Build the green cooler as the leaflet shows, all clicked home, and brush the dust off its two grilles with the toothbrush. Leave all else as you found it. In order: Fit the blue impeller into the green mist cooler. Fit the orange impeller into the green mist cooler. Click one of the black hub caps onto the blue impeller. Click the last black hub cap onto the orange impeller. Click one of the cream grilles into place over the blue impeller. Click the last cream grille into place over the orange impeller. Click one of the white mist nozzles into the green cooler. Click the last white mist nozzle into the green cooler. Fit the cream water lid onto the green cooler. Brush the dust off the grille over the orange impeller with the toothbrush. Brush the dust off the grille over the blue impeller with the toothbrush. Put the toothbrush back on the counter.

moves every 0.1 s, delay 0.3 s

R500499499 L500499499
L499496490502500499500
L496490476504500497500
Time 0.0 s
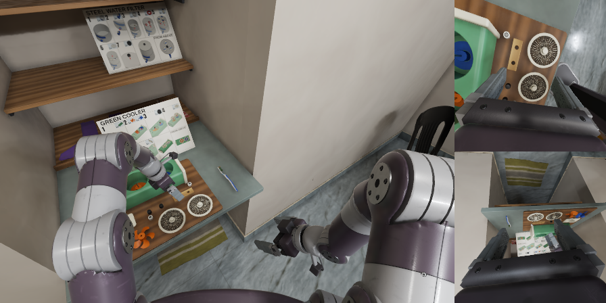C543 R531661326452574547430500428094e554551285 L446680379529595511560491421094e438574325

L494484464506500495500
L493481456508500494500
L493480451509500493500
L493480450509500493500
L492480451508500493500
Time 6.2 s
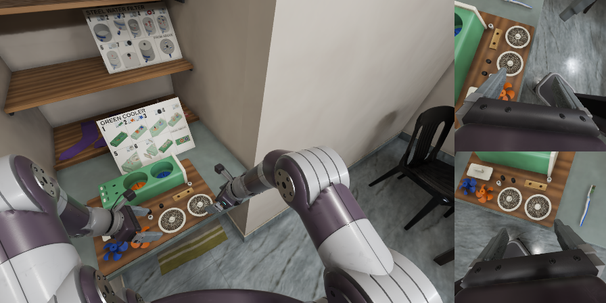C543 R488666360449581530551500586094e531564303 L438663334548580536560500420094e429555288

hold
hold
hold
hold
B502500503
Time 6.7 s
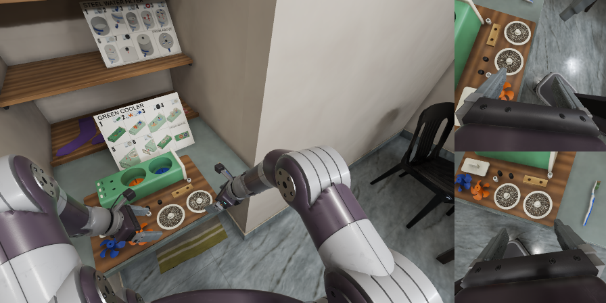C543 R488665360449581530551500586094e531564303 L438663334548580536560500420094e429555288

B508500513
B516499526
B525499539
B532499551
B538499561
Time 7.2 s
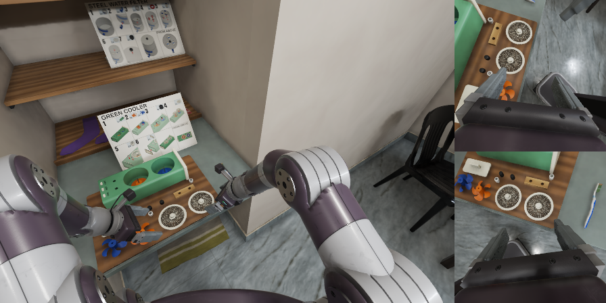C543 R488665361449581530551500586094e531564303 L438662335548580536560500420094e430555289

B542500568
B545500572
B546500574
B545500573
B543500569
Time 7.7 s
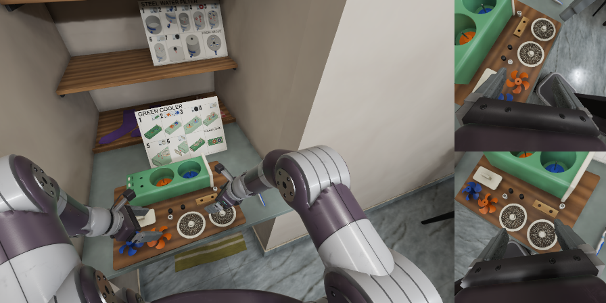C543 R488665360449581530551500586094e532564299 L438663334548580536560500420094e430555287

R500499498 B539499563
B534499554
B527500543
B519500531
B510499518
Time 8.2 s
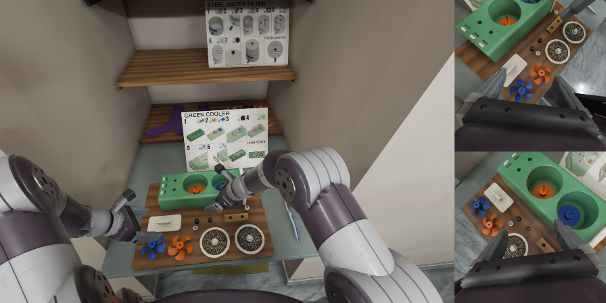C543 R488666360449581530551500586094e532564299 L438663334548580536560500420094e430555286

hold
hold
hold
hold
hold
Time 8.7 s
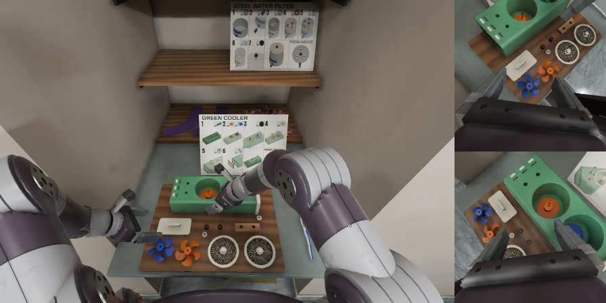C543 R488665360449581530551500586094e531564302 L438663334548580536560500420094e429554287

R510507492500500500460 L499515497500500500460
R521515482500500500460 L498531492500500500460
R528521476500500500460 L497542490500500500463
R531524474500500500478 L496547489
R528522478 L497543490
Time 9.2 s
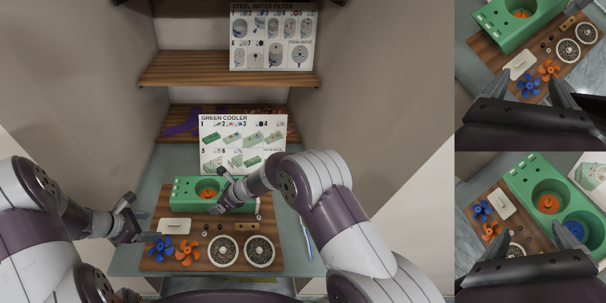C543 R492669357449581530551500586056e533566301 L437669333548580536560500420054e426559290

R521517483 L498533492
R512509490 L499518495
R504502496
R501500498 L500500499
hold
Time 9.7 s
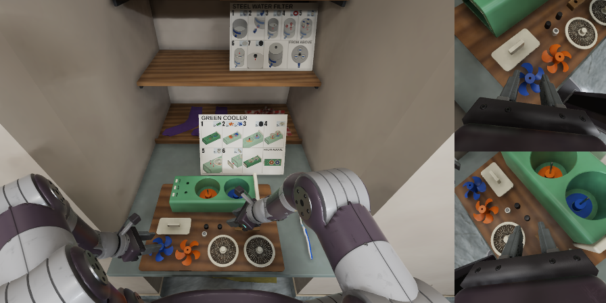C543 R504679347449581530551500586034e539571297 L436689329549580536560499420042e418575296

L501500500
L503507501
L505516502
L506519502
L506517502
L504510501
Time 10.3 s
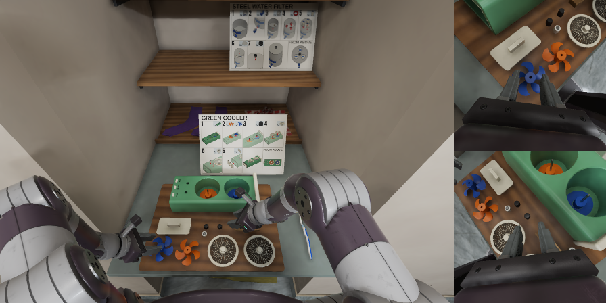C543 R504679347450581530551500586034e539571297 L436691329548580536560500420042e417576297

hold
hold
hold
L500499499500499500460
L500499499500500500460
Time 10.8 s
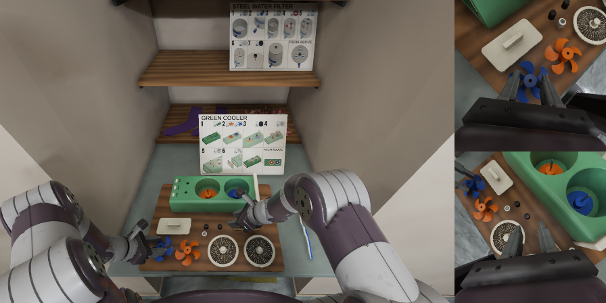C543 R504679347450581530551500586034e539571297 L438698330548580536560499420042e417583300

L501499499500500500469
hold
L501497500
L502485501
L505472503
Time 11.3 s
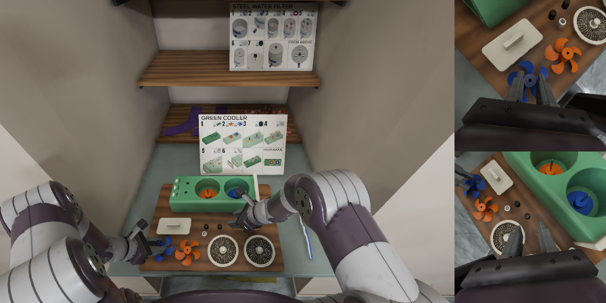C543 R504679347450581530551500586034e539571297 L438698330548580536560499420027e417583300

L517469512
L530473521
L537477526
L538479528
L539480528
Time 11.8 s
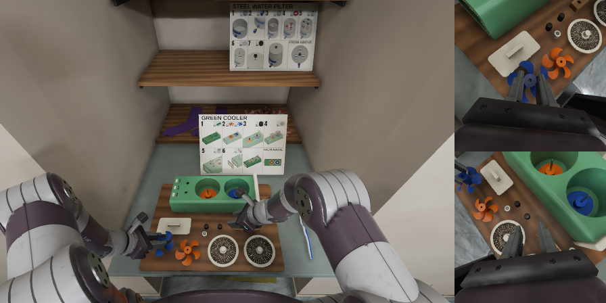C543 R504679347450581530551500586034e539571297 L443687334548580536560500420027e426572300

L539481528
L539483529
L540485529
L541490530501500499500
L541494530
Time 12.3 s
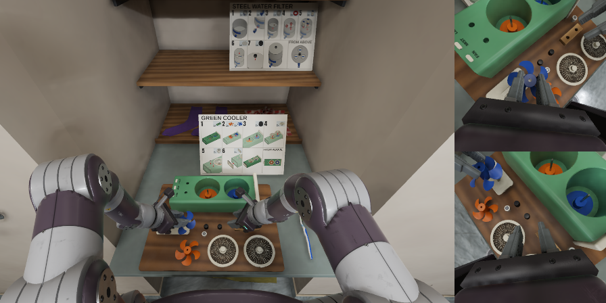C543 R504679347450581530551500586034e539571297 L463677349547581535560500420027e443566303

L541496530
L541498530
L541499530
L541498530
L540498530
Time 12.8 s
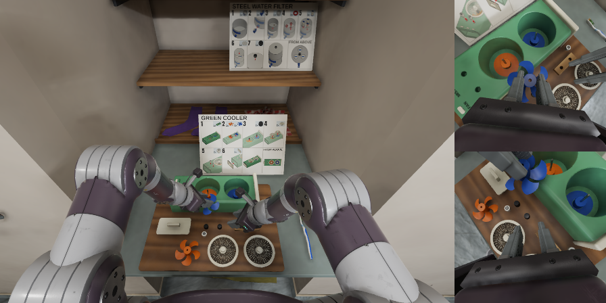C543 R504679347450581530551500586034e539571297 L485674365547580536560500420027e456567311

L537499528
L530501523
L521503516
L511502508
hold
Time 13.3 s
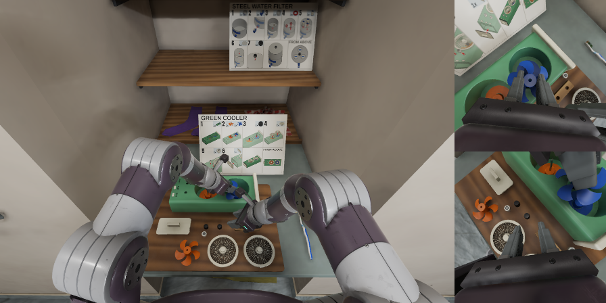C543 R504679347450581530551500586034e539571297 L506674381547580536560500420027e467573319

L499499500500500499500
hold
hold
hold
hold
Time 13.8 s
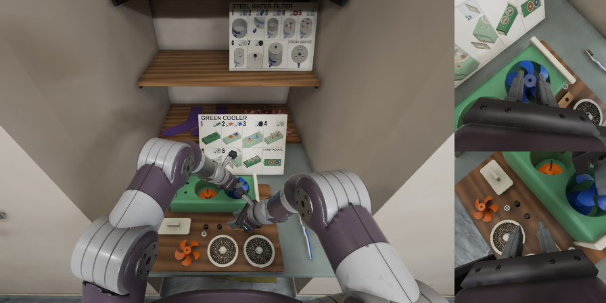C543 R504679347450581530551500586034e539571297 L511675384548580536560500420027e469575321

L500498498
hold
hold
hold
L499502498
L498505498
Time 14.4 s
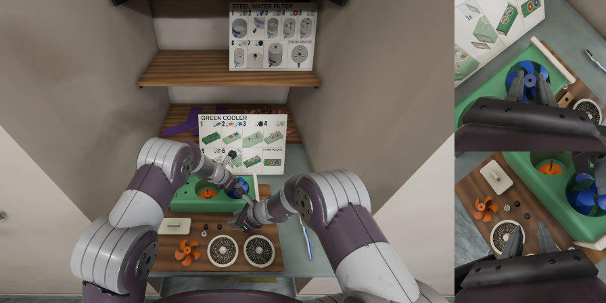C543 R504679347449581530551500586034e539571297 L511675384548580536560500420027e469574320

L498510498
L499514499
L500512499
L500509499
L500508499
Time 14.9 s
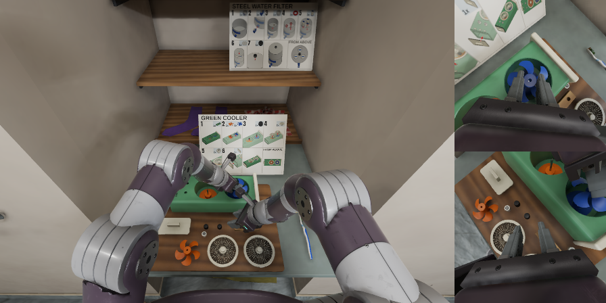C543 R504679347450581530551500586034e539571297 L510678383548580536560499420027e469576321

L499507499
L499506498
hold
hold
hold
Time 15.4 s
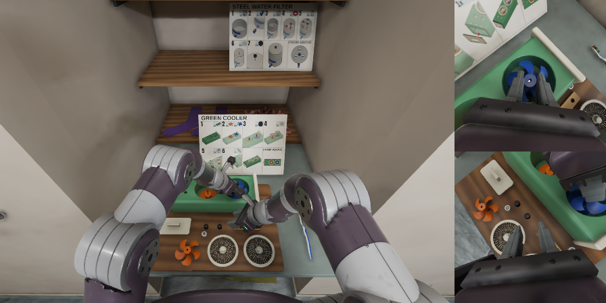C543 R504679347450581530551500586034e539571297 L510683384549579537560500420027e469581323

L499510498
L499517499
L499520499
L499521498
L499519498
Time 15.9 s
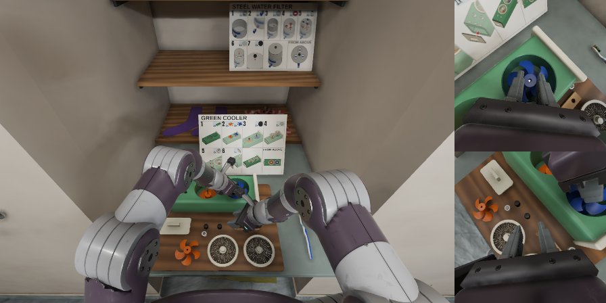C543 R504679347450581530551500586034e539571298 L510684384549579537560500420027e469582323

L499516498
L499512498
hold
hold
hold
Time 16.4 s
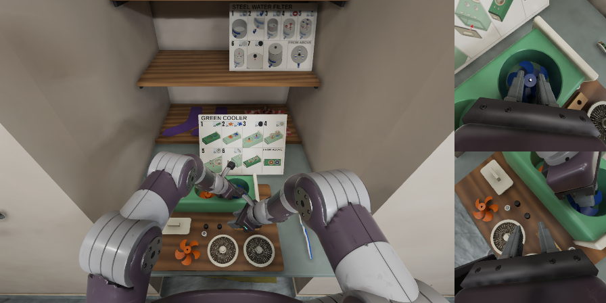C543 R504679347450581530551500586034e539571298 L510689384549579537560500420027e469587325

L499505498
L499501498
L499500498
L499499498500500501511
hold
hold
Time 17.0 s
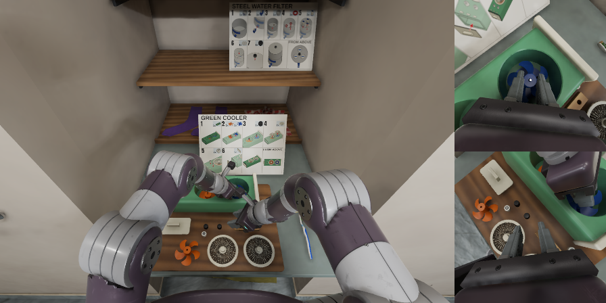C543 R504679347449581530551500586034e538571297 L510689383548580536560500420027e469586323

hold
L500497499
L500485499
L498472497
L493466490
L486469482499500500504
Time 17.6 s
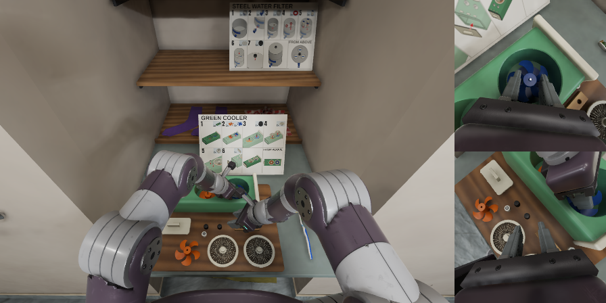C543 R504679347449581530551500586034e539571297 L510689383548580536560500420038e469586323

L478483472
L472498463
L469505460
L468506460500500500500
L469507460
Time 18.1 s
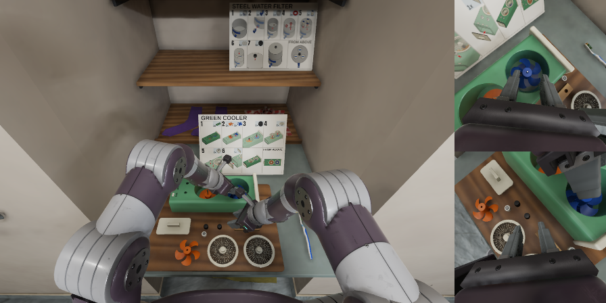C543 R504679347449581530551500586034e539571297 L504675376548580536560500420042e465572316

L469509460
L469512460
L469513460
L470513460
L470514461
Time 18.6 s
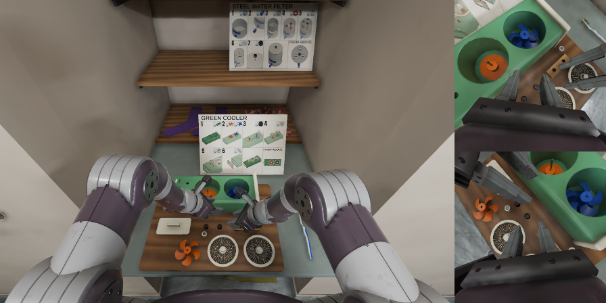C543 R504679347449581530551500586034e539571297 L485678354548580537560500420042e453569302

L469514461e478506494
L470513462500500501500e476505496
L475512467
L481509475
L490505485
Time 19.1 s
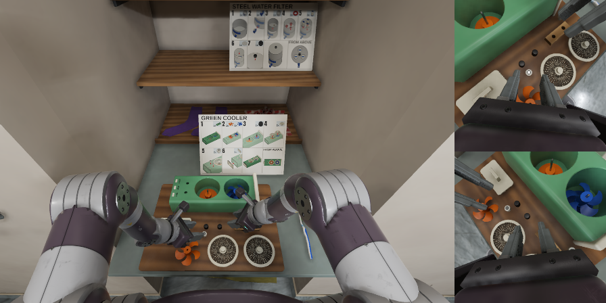C543 R504679347449581530551500586034e539571297 L470685336549579536560500420042e444572297

hold
hold
hold
L501509500
L503518502
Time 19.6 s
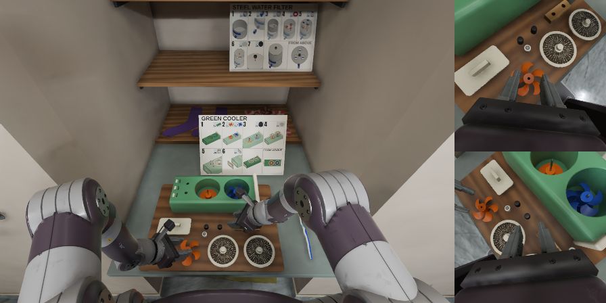C543 R504680347450581530551500586034e539572298 L462689325548580536560500420042e437574295

L503520503e499519513
L503518502e498517515
L502511501e499510510
hold
hold
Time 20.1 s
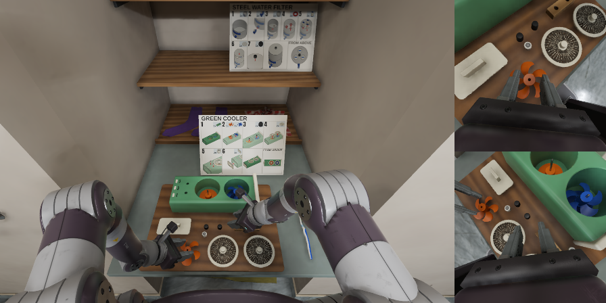C543 R504679347450581530551500586034e539572297 L463696326548580536560500420042e436582301

hold
L500499499500500500460
L500499499500500500460
L500500499500500500472
hold
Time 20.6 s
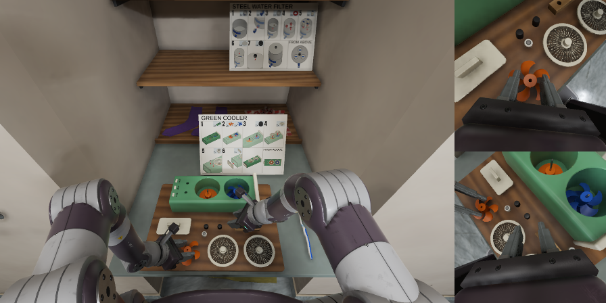C543 R504679347450581530551500586034e539571297 L463698326548580536560500420041e436582301

R499500499 L501497500
R493506501 L501484502
R486512504 L502470507
R480517506 L506466520
R477520506 L510467534
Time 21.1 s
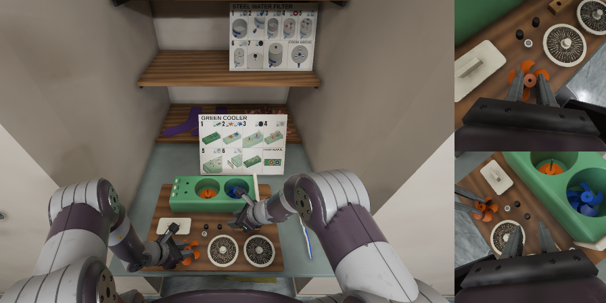C543 R504679347450581530551500586034e539571297 L464697326548580536560500420027e436582301

R479518506 L512469542
R484513505 L513471545
R492507502 L513476547
L513482548
R500499499 L513489549
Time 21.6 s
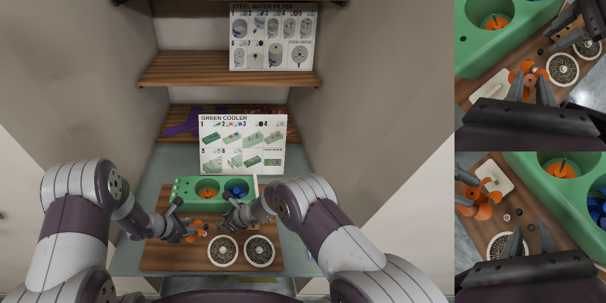C543 R492690351450581529551500586034e531582302 L469678345548580536560500420027e444566302

L513494550
L513497550
L512499548
L509502537
L506504525
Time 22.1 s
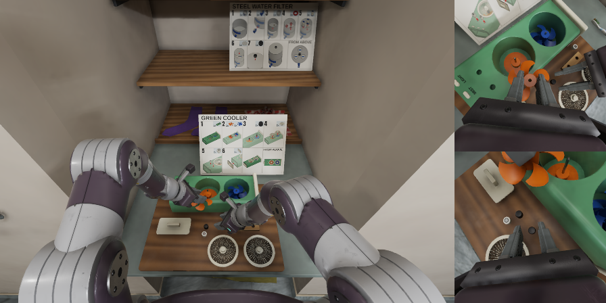C543 R491690351450581530551500586034e531582302 L475673369548580535560500420027e448566312

L503502512
L500500503
hold
hold
L501501498
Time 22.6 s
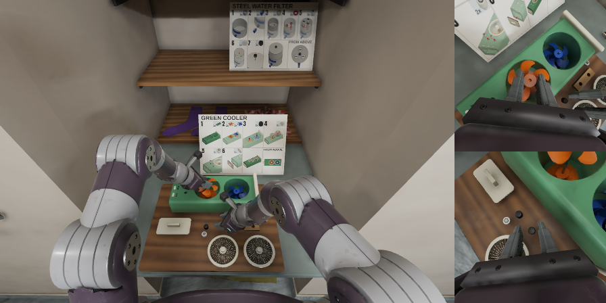C543 R491690351449581530551500586034e531582302 L479675384548580536560500420027e451572321

L501504498
L501510499
L500514499
L500513499
L500509499
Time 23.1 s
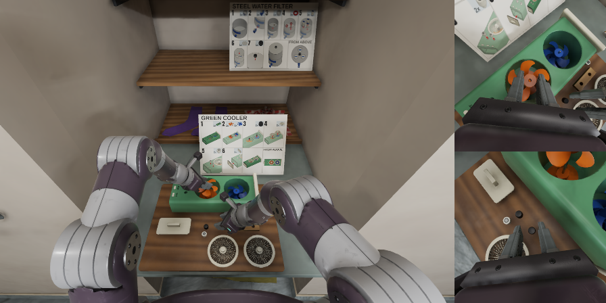C543 R491690351449581530551500586034e531582302 L479677384548580536560500420027e451574322

L500507499500500500500
L500507498
L500507498
hold
hold
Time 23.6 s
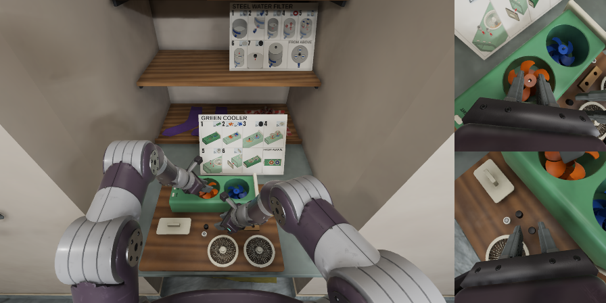C543 R491690351449581530551500586034e531583303 L479682385548579537560500420027e450578325

L500512499
L500519499
L499522498
L499522498
L500520499
L500517499
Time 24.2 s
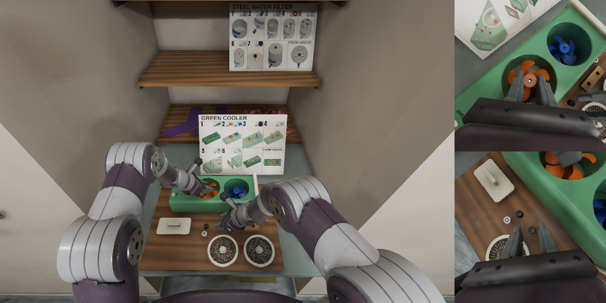C543 R491690351449581530551500586034e531583303 L479685385549579537560500420027e450582327

hold
hold
hold
R498509502 L499506498
R497518504 L499501498
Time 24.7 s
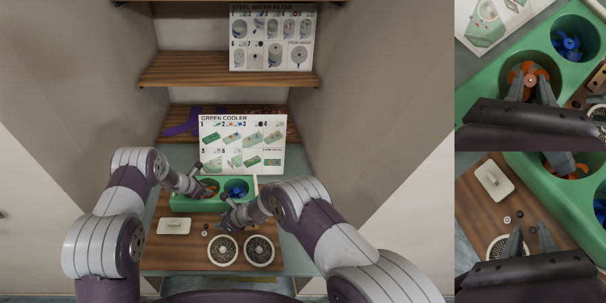C543 R491690351449581530551500586034e531583304 L479689385549579537560501420027e450584328

R497521503 L499500498
R497518502
R498510500
hold
R500499499
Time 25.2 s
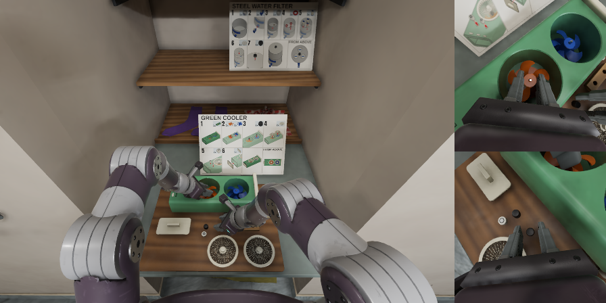C543 R490697352449581529551501586034e530588304 L479689384548580536560500420027e450583326

hold
hold
R500499499500500500466 L500499498500500500510
hold
hold
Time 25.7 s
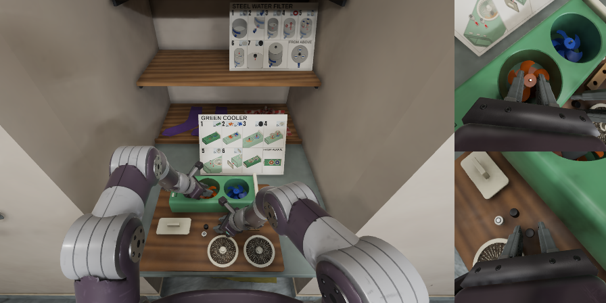C543 R490700352449581530551500586034e529591305 L479689384548580536560500420027e450583326

L500500499
R500497499 L500498499
R501486500 L500486499
R502474503 L500474498
R506465510500501500500 L498467491500499500500
R510460517500502500500 L494468482499498500497
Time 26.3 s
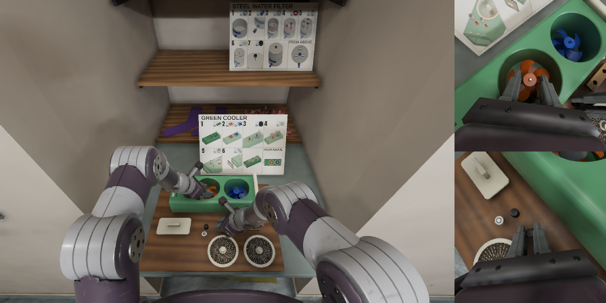C543 R490698352449581530551500586018e530589304 L479688384548580536560500420037e450581325

R513461523500502500500 L489481471499497500500
R514465529500503500500 L486497462499496501500
R517478535500504500500 L484505457499496501500
R520491540500505500500 L484508456499496500500
R522497543501505500500 L484514458500496500500
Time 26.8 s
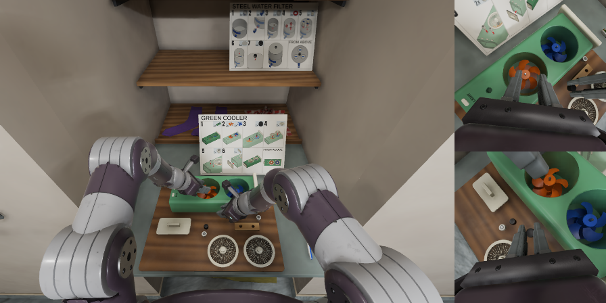C543 R495679361450581531553500584018e533573307 L475675375546580538563500423034e448569315

R521500542501505500500 L485519462500496501500
R516504532501504500500 L488519468499497501500
R511507521501503499500 L492515476499498501500
R506504510 L496509486
R502501502
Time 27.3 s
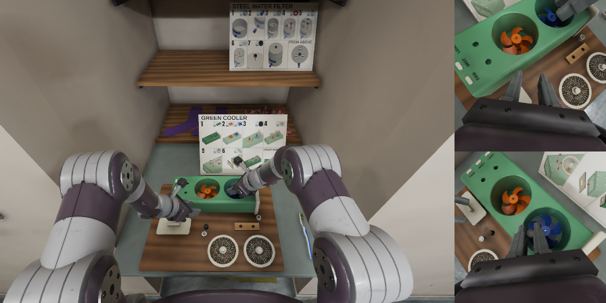C543 R506676382453581535560501580018e538576319 L467682354543581541569500428034e444570305

hold
R500499499 L500499499
hold
hold
hold
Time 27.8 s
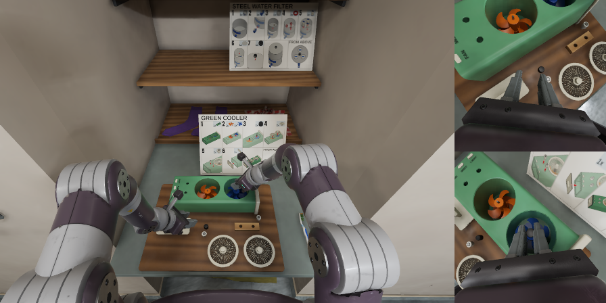C543 R508678386454581536562500579018e539578320 L465685349542581541570500428034e444572304

R499499499
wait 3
R502499497
R502500495
R502506496
R501512498
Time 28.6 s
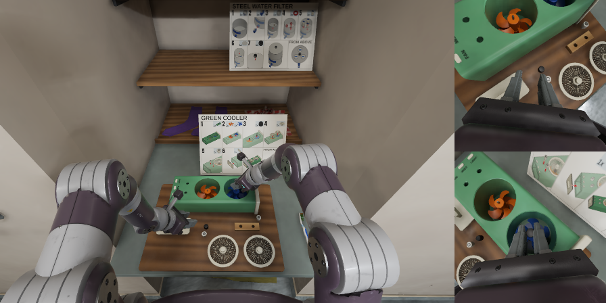C543 R507678386454581536562500579018e539578320 L465685349542581541570500428034e444571304

R500514499
R500513499
R500512499
R500512499
R501512498
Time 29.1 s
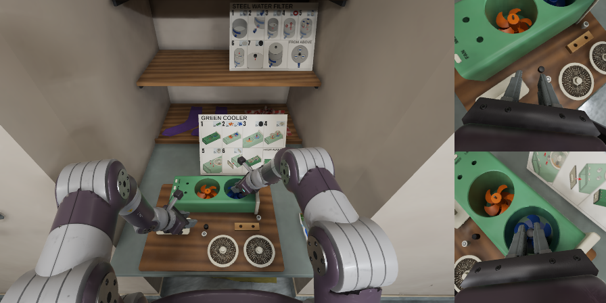C543 R508683385454581536562500579018e539582321 L465685349542581541570500428034e443571304

hold
R500511499498500499500
R500510498
R500503499
R500495499
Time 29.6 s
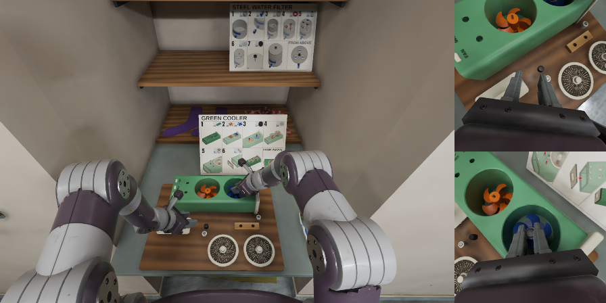C543 R508684386453580537561499579018e539584322 L465685350542581541570500428034e444572305

R500494499
R500494499
hold
hold
hold
